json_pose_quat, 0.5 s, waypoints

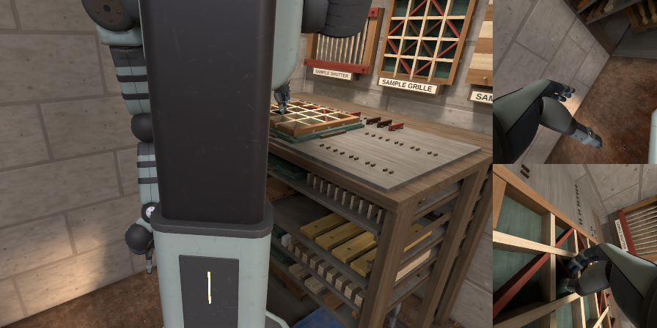R 539 -143 881, 3 -23 -97, 99 -9 6, 18, tips 13 24 105, 19 55 105, 5 54 105, -8 34 55. L 155 258 490, 7 3 -100, -90 -42 -7, 81, tips 13 10 103, 18 -89 104, 3 -89 105, -11 -90 102. Base. Camera -578 -86 1150, 91 6 -40, 7 -100 3
{"right": {"position": [0.539, -0.143, 0.881], "rotation": [0.096, 0.735, 0.668, -0.064], "gripper": 0.018, "thumb": [0.013, 0.024, 0.105], "index": [0.019, 0.055, 0.105], "middle": [0.005, 0.054, 0.105], "ring": [-0.008, 0.034, 0.055]}, "left": {"position": [0.155, 0.258, 0.490], "rotation": [0.032, -0.842, 0.538, -0.019], "gripper": 0.081, "thumb": [0.013, 0.010, 0.103], "index": [0.018, -0.089, 0.104], "middle": [0.003, -0.089, 0.105], "ring": [-0.011, -0.090, 0.102]}, "base": [0.000, 0.000, 0.000]}

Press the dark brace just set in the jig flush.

{"right": {"position": [0.549, -0.144, 0.910], "rotation": [0.035, 0.742, 0.670, -0.023]}, "left": {"position": [0.155, 0.258, 0.489]}}
